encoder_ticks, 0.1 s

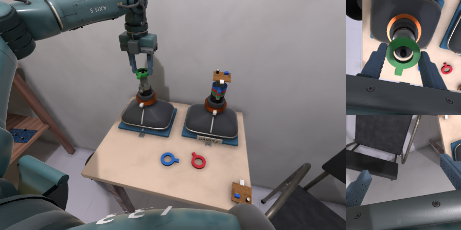R joints -14 139 35 88 137 -101 24, 397 -316 473, 0 0 -100, 0 100 0, 110. L joints 108 47 -105 72 -78 92 33, 549 339 253, 0 1 -100, 16 -99 -1, 51. Torso joints 326. Base. Head 23 44. Camera 105 32 538, 66 28 -69, 39 -92 0
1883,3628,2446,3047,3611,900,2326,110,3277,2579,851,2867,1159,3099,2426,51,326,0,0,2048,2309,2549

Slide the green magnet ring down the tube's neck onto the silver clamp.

1883,3628,2446,3047,3611,901,2326,110,3271,2581,833,2875,1162,3075,2427,41,326,0,0,2048,2309,2549
